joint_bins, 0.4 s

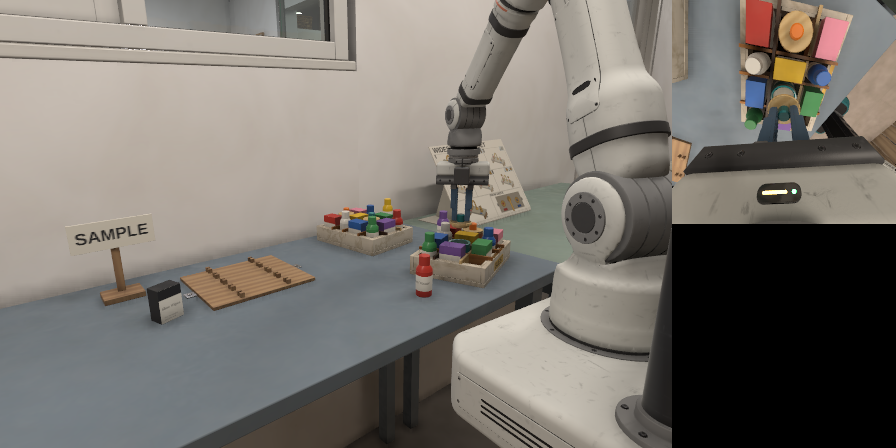R joints 19 16 121 0 43 31, 461 -140 132, 0 1 -100, -77 -64 0, 17. Torso joints 520. Base. Camera -208 583 368, 83 -49 -25, -51 -86 -3

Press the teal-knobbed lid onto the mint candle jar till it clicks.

128 129 128 128 128 128 0 128 128 128 128
